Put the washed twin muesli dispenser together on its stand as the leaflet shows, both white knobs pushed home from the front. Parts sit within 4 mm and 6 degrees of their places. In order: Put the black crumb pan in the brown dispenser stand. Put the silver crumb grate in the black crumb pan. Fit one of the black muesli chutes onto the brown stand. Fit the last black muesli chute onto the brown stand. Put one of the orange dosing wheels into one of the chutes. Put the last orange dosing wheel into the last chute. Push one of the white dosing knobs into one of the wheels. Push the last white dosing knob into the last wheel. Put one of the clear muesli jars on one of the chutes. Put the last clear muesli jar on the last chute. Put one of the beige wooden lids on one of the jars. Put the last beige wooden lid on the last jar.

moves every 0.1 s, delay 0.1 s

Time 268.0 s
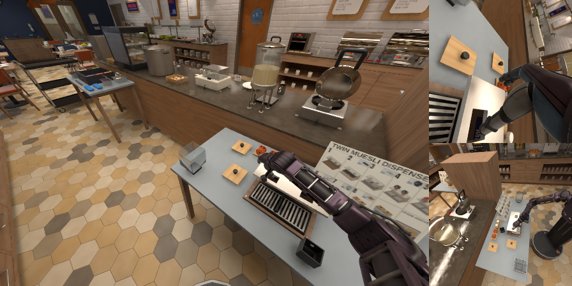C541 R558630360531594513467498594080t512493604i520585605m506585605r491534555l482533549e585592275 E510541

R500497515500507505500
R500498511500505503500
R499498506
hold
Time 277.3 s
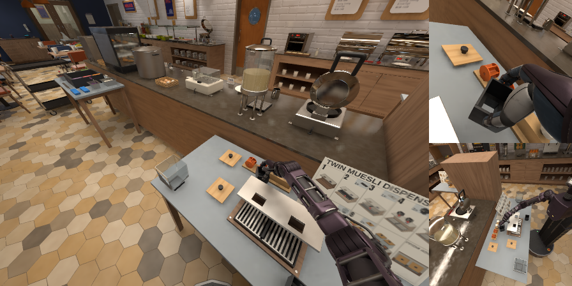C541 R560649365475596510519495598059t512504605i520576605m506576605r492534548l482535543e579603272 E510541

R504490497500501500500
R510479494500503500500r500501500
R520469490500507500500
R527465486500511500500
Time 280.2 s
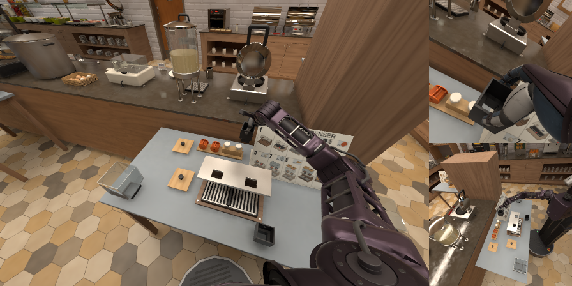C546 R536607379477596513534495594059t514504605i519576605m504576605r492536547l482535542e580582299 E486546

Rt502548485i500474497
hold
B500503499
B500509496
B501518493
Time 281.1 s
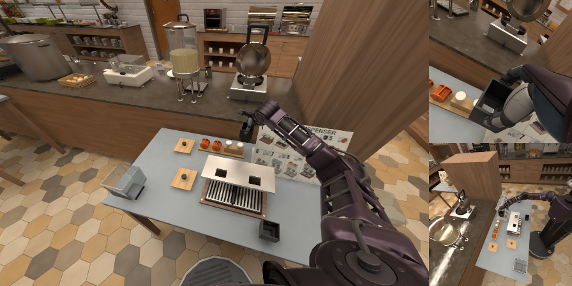C546 R536607379477596513534495594059t512504605i520576605m505576605r492536547l482535542e578583298 E486546

B504556477
B505563475
B505567473
B506571471
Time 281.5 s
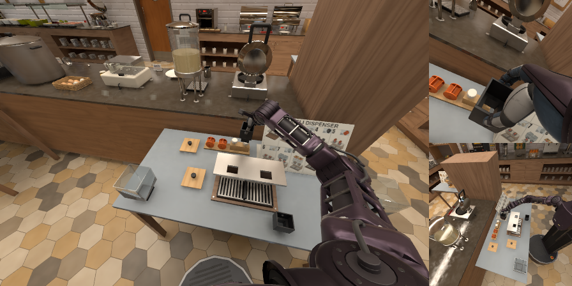C546 R536607379477596514534495594059t512504605i520576605m505576605r492536547l482535542e577583298 E486546

B506572470
B506575469
B506576469
B506575469
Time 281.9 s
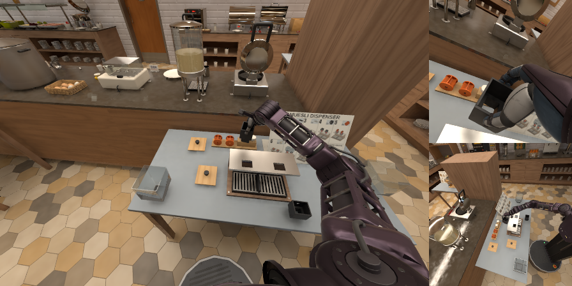C546 R536607379477596513534495594059t512504605i520576605m505576605r492536547l482535542e577583298 E486546

B507573470
B506571471
B506566473
B505562475
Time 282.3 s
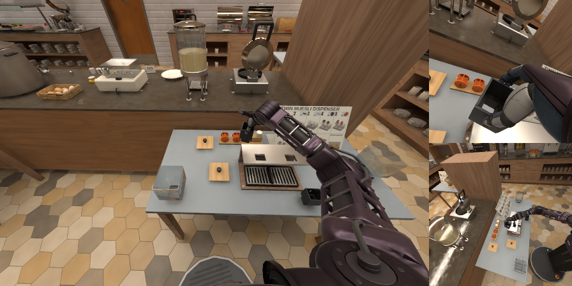C546 R537607379477596513534495594059t512504605i520576605m505576605r492536547l482535542e578583298 E486546

B504556477
B503549480
B503541483
Rt505549485i498474497 B503534486
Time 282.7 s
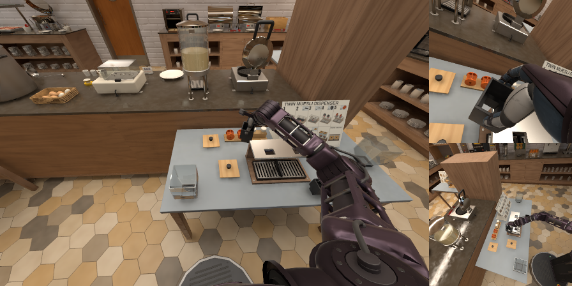C546 R537607379477596514534495594059t512504605i520576605m505576605r492536547l482535542e580583299 E486546

B502526489
B501517493
B500508497
hold
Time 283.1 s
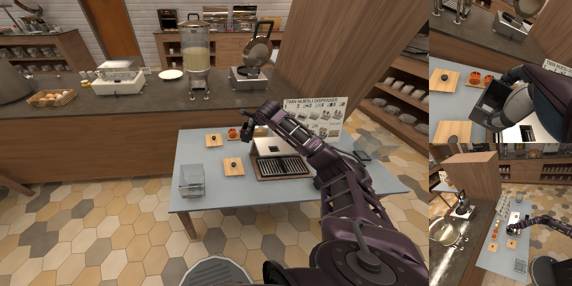C546 R537607379477596514534495594059t512504605i520576605m505576605r492536547l482535542e581582299 E486546

hold
hold
hold
hold
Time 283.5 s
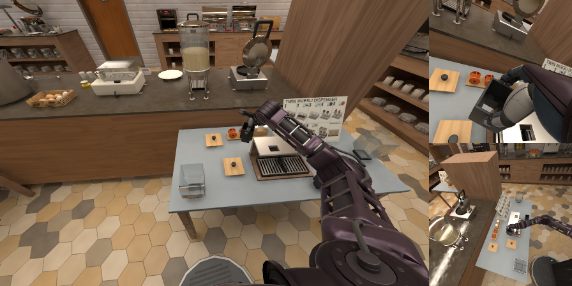C546 R536607379477596513534495594059t512504605i520576605m505576605r492536547l482535542e580582299 E486546

hold
hold
R506500499500503500500e505495498
R514500499500506500500e510491496
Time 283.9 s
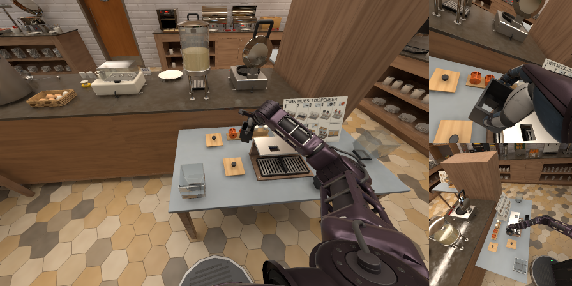C546 R536607379477596513534495594059t512504605i520576605m505576605r492536547l482535542e581582299 E486546

R524501498500511500500e515484495
R531502498500515500500e517482493
R537502498500518500500e516482493
R541502498500520500500e514484493
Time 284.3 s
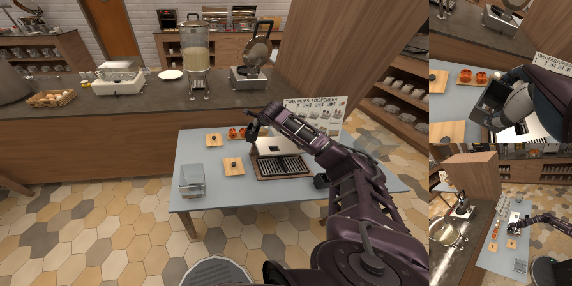C546 R546608379479596517548495587059t512504605i520576605m505576605r492536547l482535542e586576297 E486546

R543503498500520500500e513487492
R543503498500520500500e510491493
R544503498500520500500
R544503498500520500500
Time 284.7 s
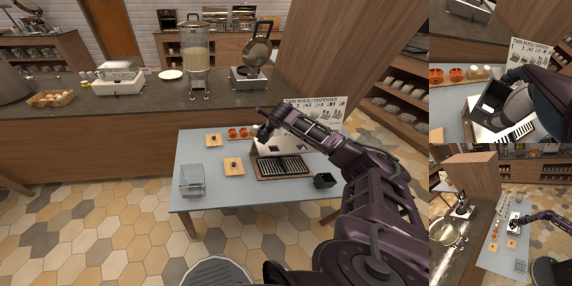C546 R563609379484596522570496572059t512504605i520576605m505576605r492536547l482535542e591572294 E486546

R545503498500520499500e506493496
R544503498500520499500e505490498
R545503498500521500500
R545504498500521500500
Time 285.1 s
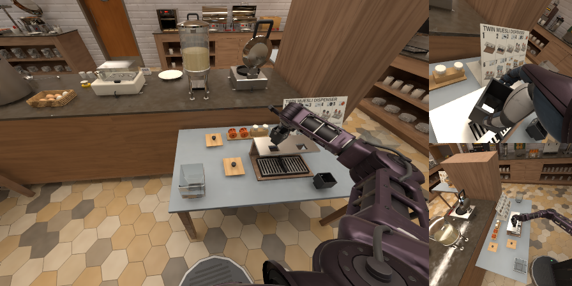C546 R581611379490596525586495551059t512504605i520576605m505576605r492536547l482535542e593569293 E486546

R544504499500520500500t506548485
R543504499500519500500
R540504499500518500500
R537503498500517499500
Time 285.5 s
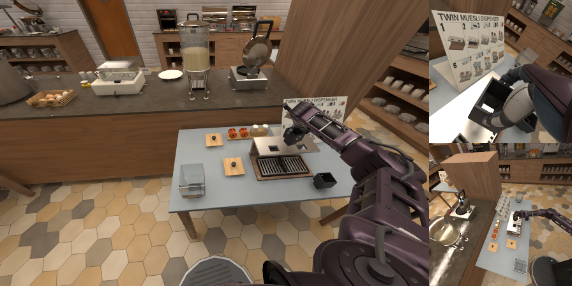C546 R598613379496596526596497526059t514504605i520576605m505576605r492536547l482535542e591570294 E486546

R530503498500515499500
R524503499500512500500
R518506499500507500500
R512508499
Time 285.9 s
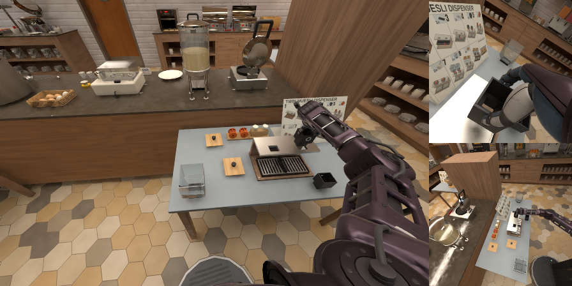C546 R610615378501596526600497508059t514504605i520576605m505576605r492536547l482535542e589571296 E486546

R506506498500501499500t502548485i498473497m500475494
hold
hold
hold
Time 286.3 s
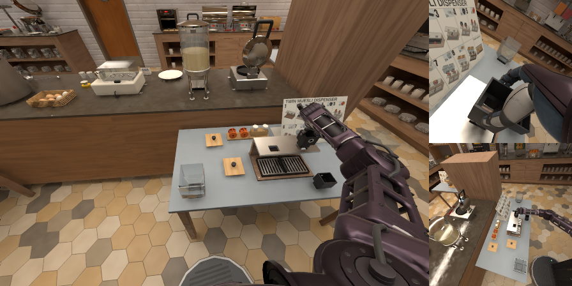C546 R613617378502597526600496506059t513504605i519576605m505576605r492536547l482535542e589571296 E486546

R498502500500498499500
R498505500500496498500
R498506500
R499504499501498499500
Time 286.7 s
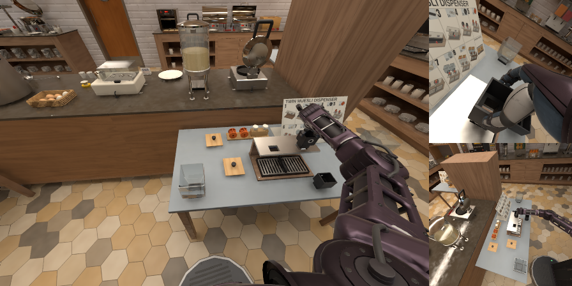C546 R612619379503596526599495509059t513504605i519576605m505576605r492536547l482535542e589572296 E486546

R499503499
R499503499
R499503499
R499503499
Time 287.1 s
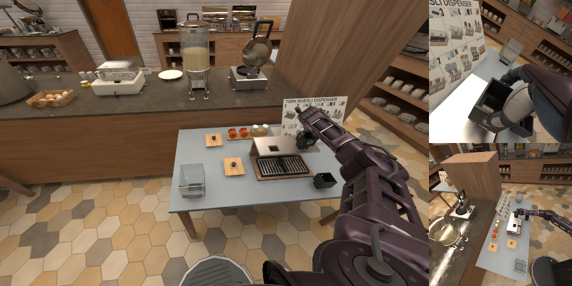C546 R612620379503596527599494510059t513504605i519576605m505576605r492536547l482535542e589573296 E486546

R499502499
R499502499
hold
hold
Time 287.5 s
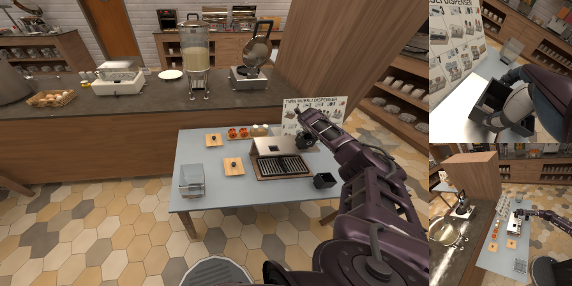C546 R612622379503596527599494510059t513504605i519576605m505576605r492536547l482535542e588573296 E486546

hold
R499503499
R499508499
R499511499t502548485
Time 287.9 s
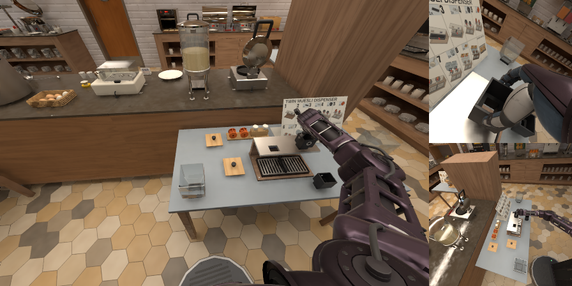C546 R612623379503596527599494510059t513504605i519576605m505576605r492536547l482535542e588574296 E486546

R499510499
R499508499
R499506499
R499503499
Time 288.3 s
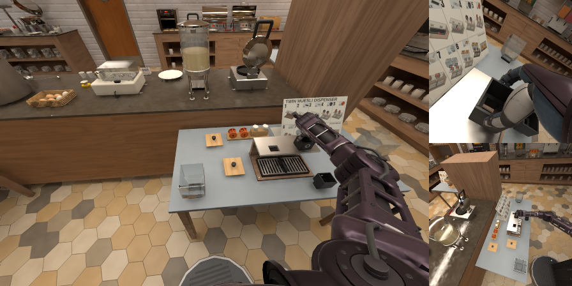C546 R612627379503596527599494510059t511504604i519576605m505576605r492536547l482535542e587576297 E486546

R499501498
R499500498
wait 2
Rt501526497i499487500m500487499
Rt499500500i500499500m500499500
Rt500498500i500502500m500502500
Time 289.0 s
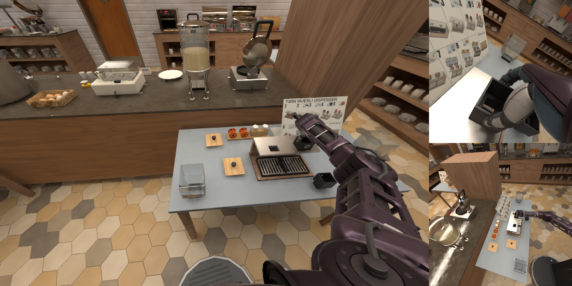C546 R612627379503596527599494510061t511503604i519576605m505576605r492536547l482535542e587576297 E486546

R499500499t500496499i500504500m500504500
Rt500488498i500509500m500510500r500500501l500500501
Rt501486498i500512499m500513500r500498505l501498504
Rt501492500i500508499m500509500r500499504l500499503
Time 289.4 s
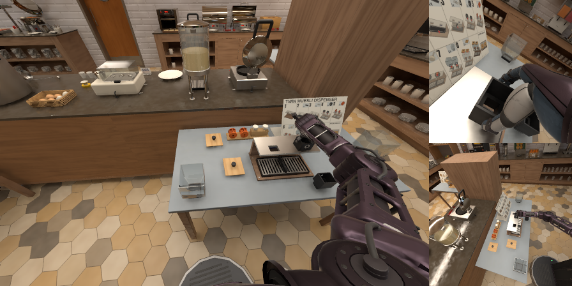C546 R612628379503596527599494510081t512492603i520587605m505586605r492535548l482535544e587576297 E486546

Rt501500501i500501500m500501500r500498504l501498505
R499495499i500497501m500496500r500499504
R499487499t500503501r500499504l500499503
R499478499r500500503
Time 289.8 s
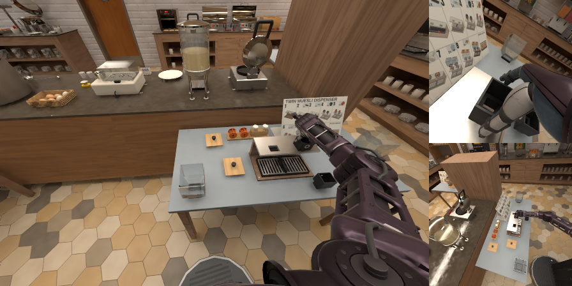C546 R612626379503596527599494510081t512491604i519587605m505586605r492533554l482533549e587575296 E486546

R499469499l500500501
R502470494t500501500
R506480485
R512494475499501498500l500500501e521488478
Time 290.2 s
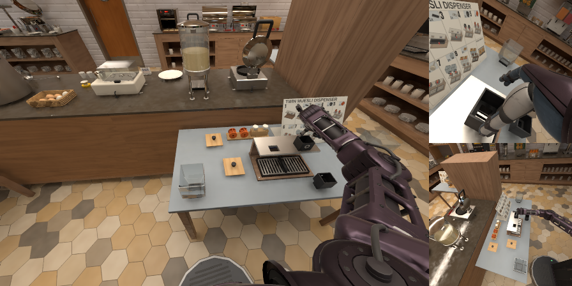C546 R613616377503596527599494510081t512493604i519586605m505586605r492534555l482533549e591571294 E486546

R518505466499502496500e524488472
R522515461500502496500e524491470
R523524460500502496500
R524532460499502495500
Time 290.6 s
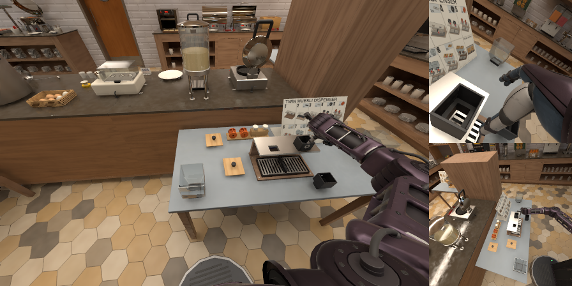C546 R621621363509596527599489508081t512493604i519586605m505586605r492534555l482532550e600568283 E486546

R524535462499502495500
R524536464499502496500
R522534467500501497500
R519531471500501497500
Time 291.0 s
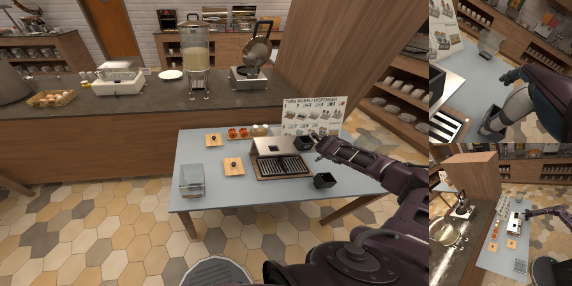C546 R631635350515596526598483506081t512493604i519586605m505586605r492534555l482532550e604567276 E486546

R516527475500501497500
R510522483
R506518489
R502513495
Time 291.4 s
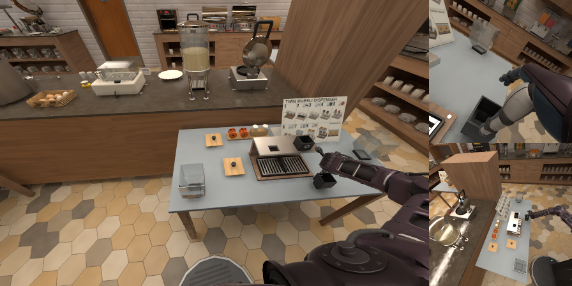C546 R636645342517595526598481505081t512493604i519586605m505586605r492534555l482532550e604569274 E486546

R500506498
hold
hold
R499509500m500501500
R499520501
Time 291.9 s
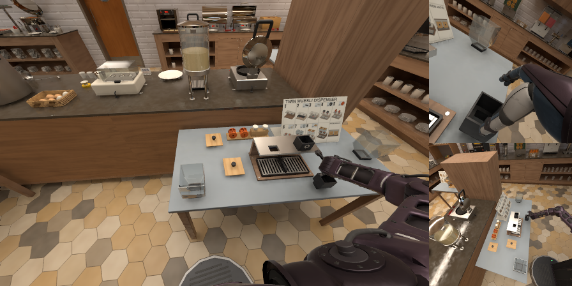C546 R636647342517595525598481505081t512493604i519586605m505586605r492534555l482532550e604570275 E486546

R499527501
R499526500
R499521499
R499515499
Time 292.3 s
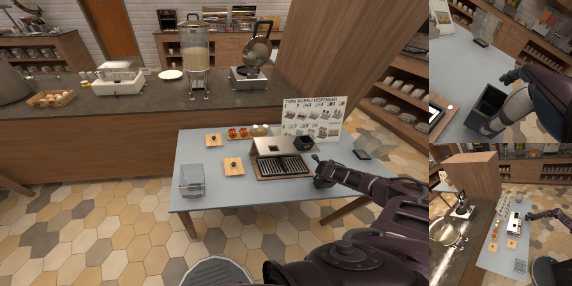C546 R636657342517595525598481505081t512493604i519586605m505587605r492534555l482532550e600578277 E486546

R499507499
hold
hold
R499499500
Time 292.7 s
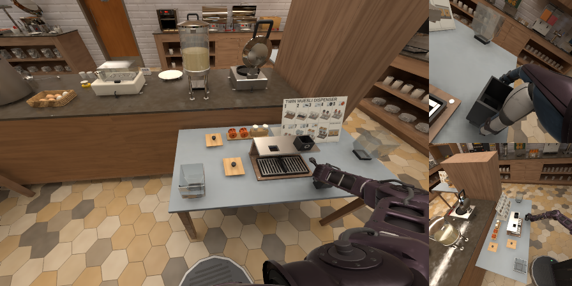C546 R636660342517595525598481505081t512493604i519586605m505587605r492534555l482532550e599579277 E486546

hold
Rt500507501i500496500m500495500
hold
Rt500506500i500497500
Rt500504500i501496500m500495500
Rt500503500i501496500m500495500
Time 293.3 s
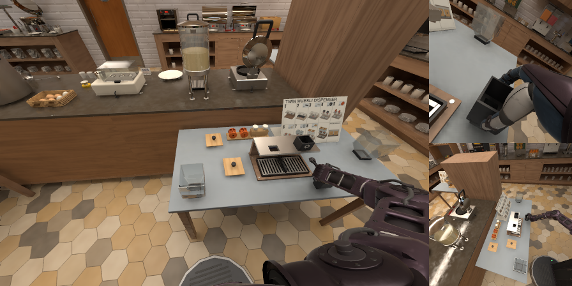C546 R636660342517595525598481505070t513500605i519582606m505582605r492534555l482532550e599580277 E486546

Rt500505500i500496500m500495500
Rt500499500i500502500m500495500
Rt500501500i499500500m500499500
Rt501519500i499490501m500491499r500500499l500500499
Rt502539494i499480500m500483497r500500497l501500498
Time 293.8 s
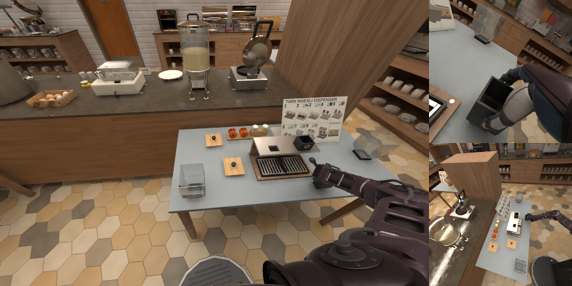C546 R636660342517595525598481505066t513500605i520580606m505577605r492534555l482532550e599579277 E486546

Rt504550487i499475498m500476495
Rl501501498
R499497499t504549486i498475498m499475495r500500498l501500498
R499493500r500500498
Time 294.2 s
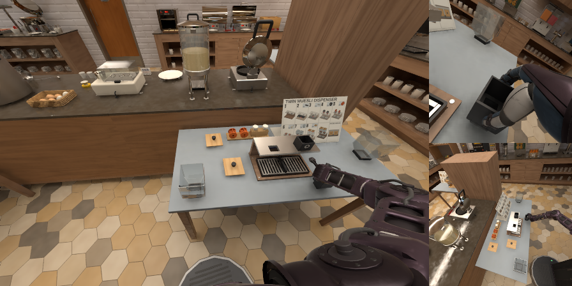C546 R636659342517595525598481505060t513503605i520577606m506576605r492534553l483533548e600579277 E486546

R500486500r500500498l500500498
R499478500
R499474499r500500498l500500498
R499476499
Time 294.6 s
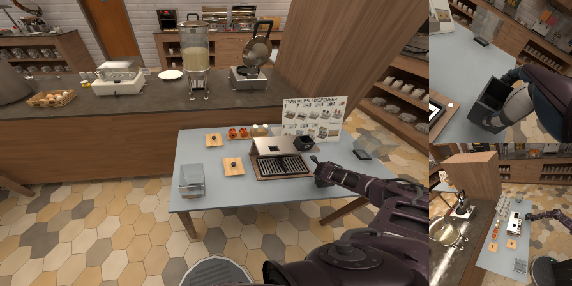C546 R636654342517595526598481505060t513503605i519577606m505576605r492533550l482533546e602574276 E486546

R499483499
R499491500r499501498l500501499
hold
hold
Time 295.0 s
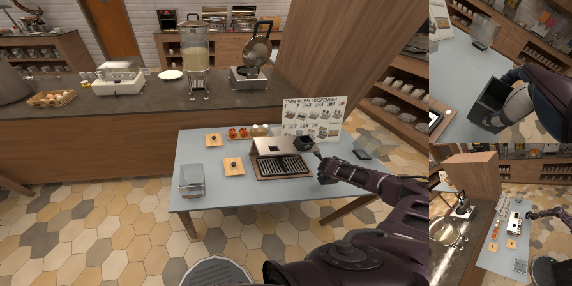C546 R636648342517595525598481505060t513503605i519577606m505576605r492534548l482533544e603571275 E486546

hold
R493494497500498500500r500501499l500501499
R487488495500495500500
R482486493500490500500
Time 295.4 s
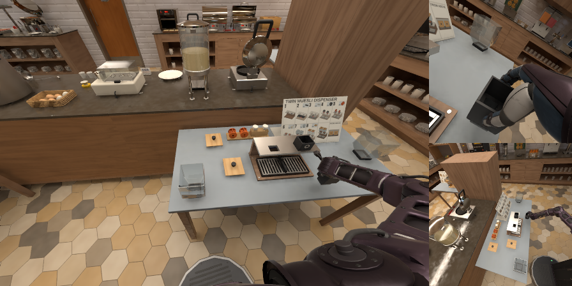C546 R634646341517595526598481507060t513503605i519577606m505576605r492535547l482535543e604569273 E486546

R480487492499485500500
R476489491499481500500
R474489491499479500500
R473489491500478500500
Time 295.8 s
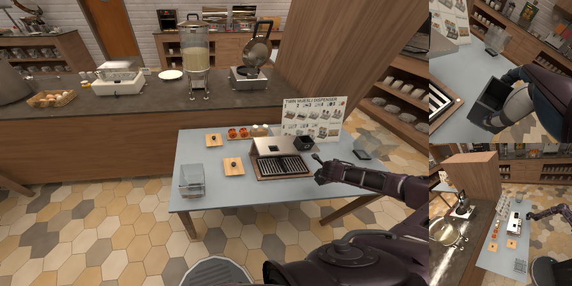C546 R625642338511595528594481530060t513503605i519577606m505576605r492535547l482535543e607560269 E486546

R473489491500479500500
R473490490500479500500t503548486i499475498r500501500
R472490491499479500500
R472490491499478500500
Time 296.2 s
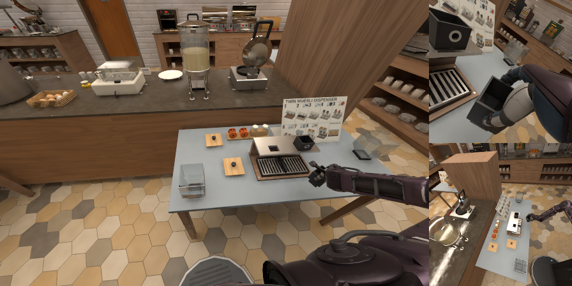C546 R615638335503595530581480555060t512503605i519577606m505576605r492536547l482535543e609552265 E486546

R472490491499478501500
R473490491500479501500e502485489
R473490491500479500500
R473489491500479500500
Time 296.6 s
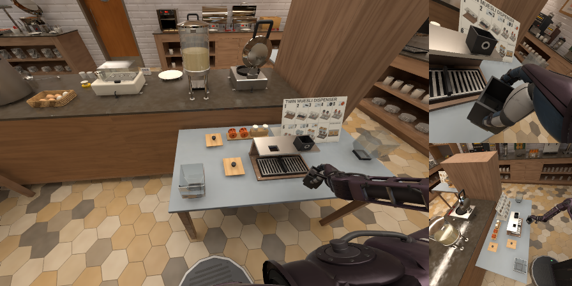C546 R605635332494596529563481575060t512503605i520577606m505576605r492536547l482535543e609546262 E486546

R472490490499478500500
R472490491499479500500
R472490492500479500500
R473490492500479500500
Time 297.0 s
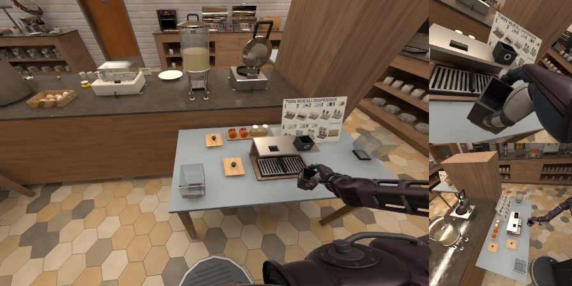C546 R594631328487596525539481590060t512503605i520577606m505576605r492536547l482535543e609541259 E486546

R472490491500479501500
R472490491499478501500
R472490492499478500500
R473490492499479500500
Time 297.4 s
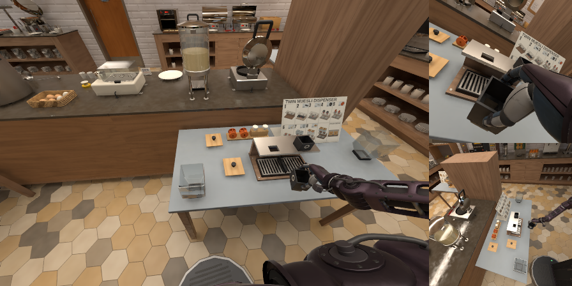C546 R583628325480596520511482598060t512503605i520577606m505576605r492536547l482535543e609538256 E486546

R472490492500479500500
R472491492500479501500
R472491492500479500500
R472491492499479500500
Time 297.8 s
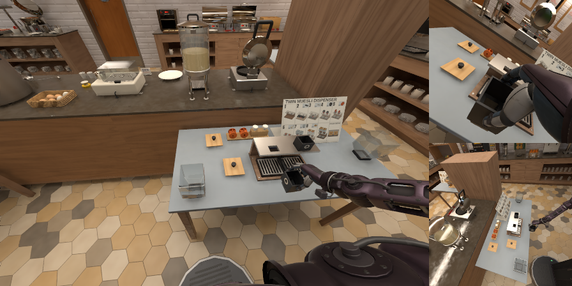C546 R573624321475596513484482597060t512503605i520577606m505576605r492536547l482535543e610538253 E486546

R472490493499479500500
R471490493499478500500
R471490493500479500500
R472490493500479501500
